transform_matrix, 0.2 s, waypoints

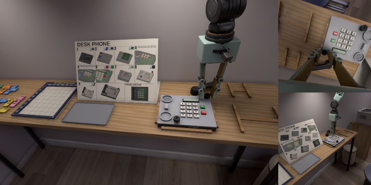R 333 -675 62, 0 0 -100, 99 14 0, 34. Camera 480 -83 520, 21 -77 -61, -98 -18 -11
matrix: -0.139 0.990 0.004 0.333 0.990 0.139 0.002 -0.675 0.002 0.004 -1.000 0.062; gripper: 0.034

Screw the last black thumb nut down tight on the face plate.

matrix: -0.141 0.990 0.004 0.333 0.990 0.141 0.002 -0.676 0.002 0.004 -1.000 0.063; gripper: 0.013
